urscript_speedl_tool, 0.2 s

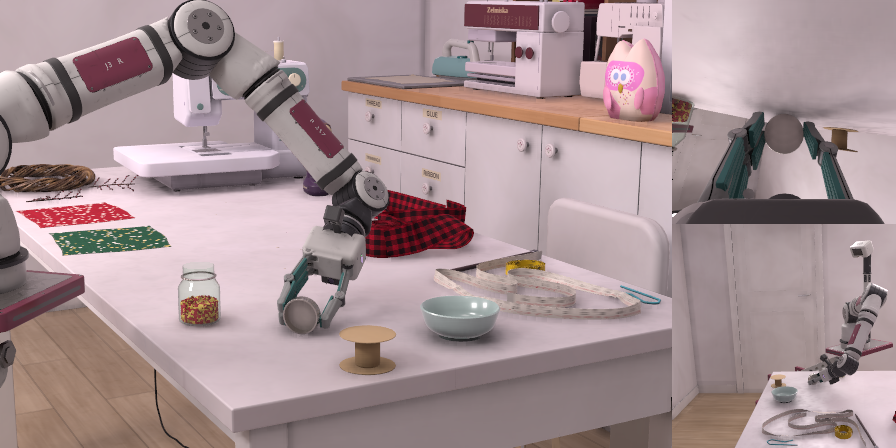R -42 444 1511, -32 49 -81, 95 14 -30, 49. Camera 472, 0 21 98, 100 0 0

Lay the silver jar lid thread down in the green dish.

speedl(in_tool([-0.003, 0.003, 0.001, 0.01, 0.02, -0.03]), a=5)
rq_move(171)
